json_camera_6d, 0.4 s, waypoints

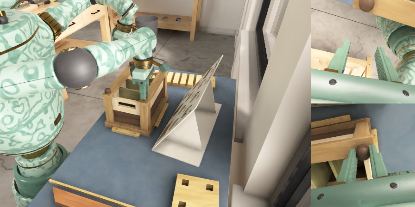R -43 -37 852, 0 80 60, -26 58 -77, 22. L -171 -239 1064, -26 73 63, -25 58 -78, 44. Base. Camera 682, 0 -80 -60
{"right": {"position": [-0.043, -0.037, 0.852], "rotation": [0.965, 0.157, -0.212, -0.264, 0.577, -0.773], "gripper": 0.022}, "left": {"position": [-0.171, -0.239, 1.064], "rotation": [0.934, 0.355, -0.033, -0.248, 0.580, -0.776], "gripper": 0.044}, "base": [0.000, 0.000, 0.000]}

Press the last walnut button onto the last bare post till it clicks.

{"right": {"position": [-0.043, -0.029, 0.858], "rotation": [0.965, 0.155, -0.212, -0.263, 0.578, -0.773], "gripper": 0.000}, "left": {"position": [-0.171, -0.239, 1.064], "rotation": [0.935, 0.354, -0.033, -0.248, 0.581, -0.775], "gripper": 0.044}, "base": [0.000, 0.000, 0.000]}
